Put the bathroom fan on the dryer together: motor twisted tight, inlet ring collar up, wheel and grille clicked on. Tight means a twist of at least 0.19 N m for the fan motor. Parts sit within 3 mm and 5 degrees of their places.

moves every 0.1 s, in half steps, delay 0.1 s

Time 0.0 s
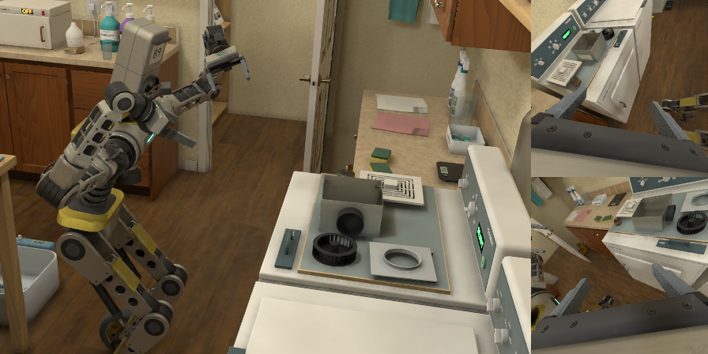C525 R454653644563556553550523416110e379682610 L479658771533561428409542494110e452685850

hold
R500496500 L500496500
R500488500e500488500 L500488500e500488500
R500476500e503478499 L500476500e499476502
R500466500e503466499 L500466500e499464502
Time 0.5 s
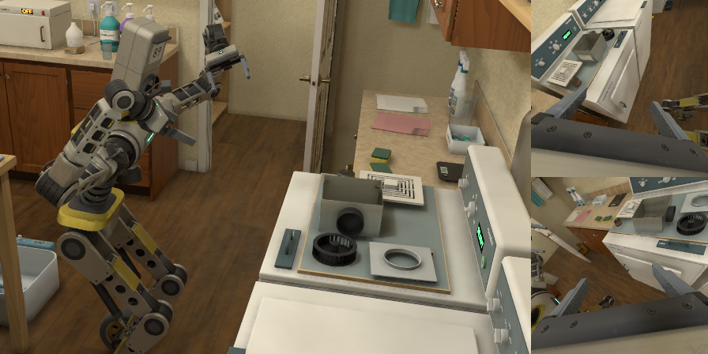C525 R454650644563556553550523416110e379679610 L479655771533561428409542494110e452682849

R500456500e496452503 L500456500e501456498
R500448500e490442506 L500450500e505454496
R500450500e493444505 L500450500e505454496
R500456500e497454501 L500454500e501456498
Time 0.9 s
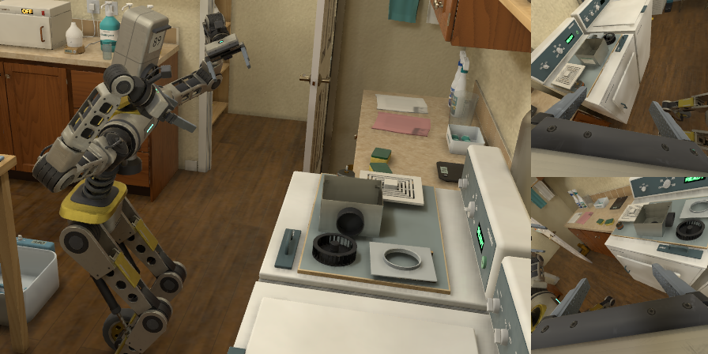C525 R454640644563556553550523416110e378668611 L479645771533561428409542494110e453672849

R500458500e501460498 L500458500e500458500
R500458500e503460499 L500460500e499458502
R500458500e500458500 L500458500e500458500
R500460500e501460498 L500460500e499460502
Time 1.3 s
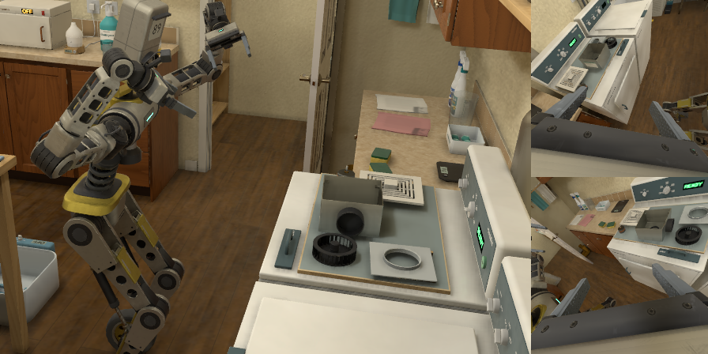C525 R454631644563556553550523416110e378659611 L479636771533561428409542494110e453663849

R500456500e500456500 L500456500e500456500
R500456500e500456500 L500456500e500456500
R500458500e500458500 L500458500e500458500
R500460500e503462499 L500462500e499460502
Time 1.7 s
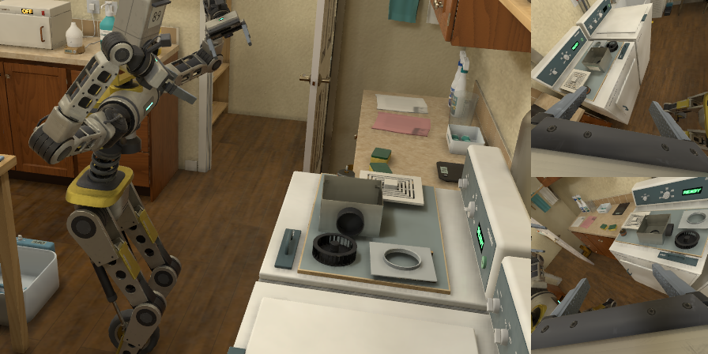C525 R454622644563556553550523416110e378650611 L479627771533561428409542494110e453654849

R500460500e503462499 L500460500e499460502
R500458500e500458500 L500458500e500458500
R500458500e500458500 L500458500e500458500
R500460500e501462498 L500460500e499460502
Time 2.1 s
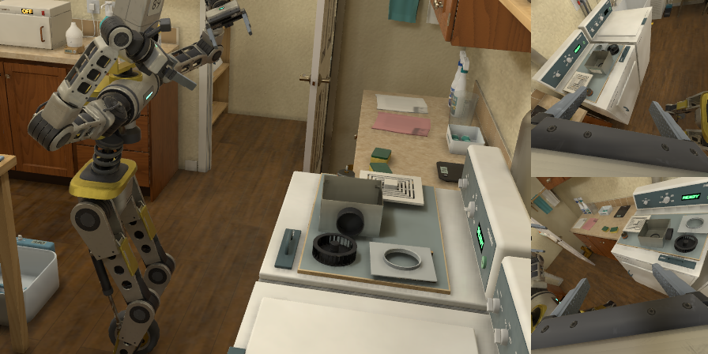C525 R454613644563556553550523416110e378641611 L479618771533561428409542494110e453645849

R502468501e510474494 L500468500e494464506
R502480501e512486495 L500480500e494476506
R500492500 L500492500
hold
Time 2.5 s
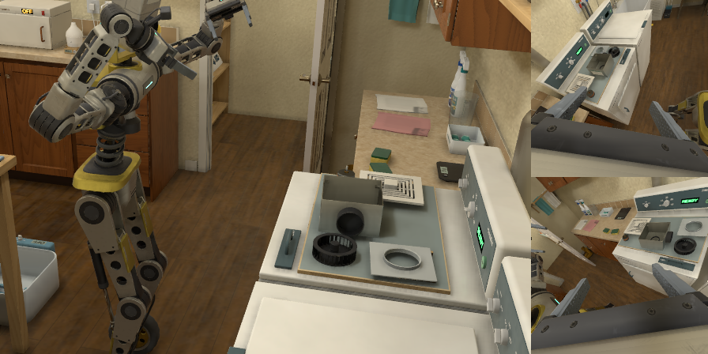C525 R454608644563556553550523416110e380637610 L479613771533561428409542494110e452640850

hold
hold
hold
B503500494
B508500484
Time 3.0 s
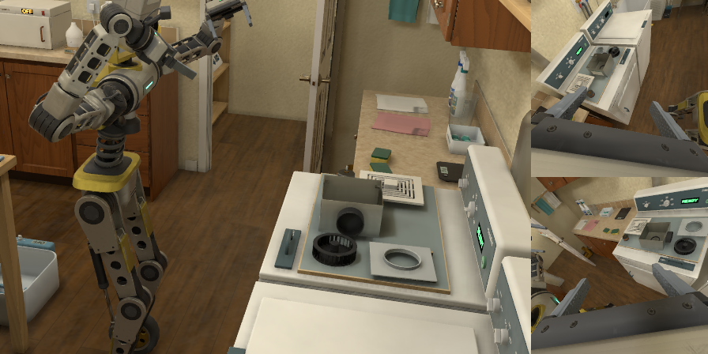C525 R454608644563556553549523416110e379637610 L479613770533561428409542494110e453640849

B514500473
L504500497 B520499462
R501500498 B526499452
L502500496 B530498443
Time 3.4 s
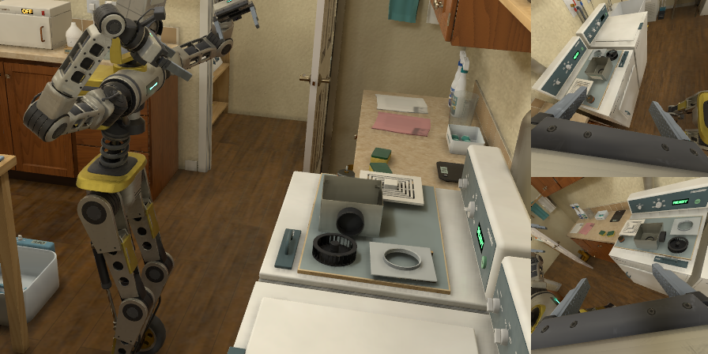C525 R452608637568556547542523412110e373637611 L488613761526561425409542502110e472640840

B533498435
B536498429
R498500499 B539498424
B541497421
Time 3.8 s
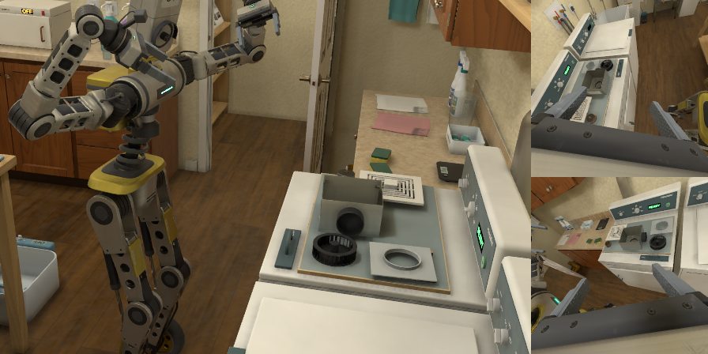C525 R445608624576556533524523406110e362637613 L504613738511561421411542520110e506640818

R499502497 L501500498 B542497420
B541497420
B540497422
B538497426
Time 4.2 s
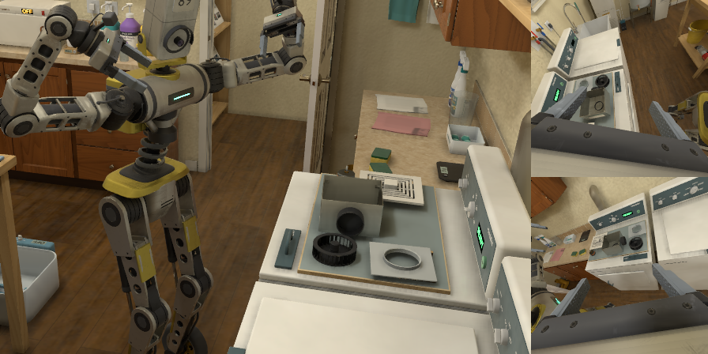C525 R433608609581556514501523403110e351638619 L519613706491561421419541541110e539640783

R500500500 B536497431
B532498438
B528499446
B523499456
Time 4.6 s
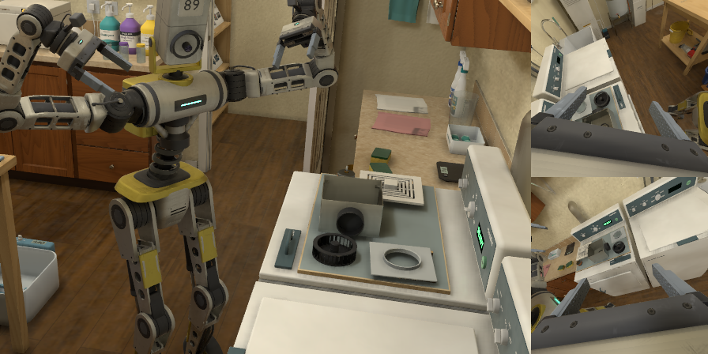C525 R421608599583556498481523405110e343638625 L524613678476561424428541556110e558640751

R501498503 B518499466
L499500502 B512500477
B506500488
R501498503 L502500505
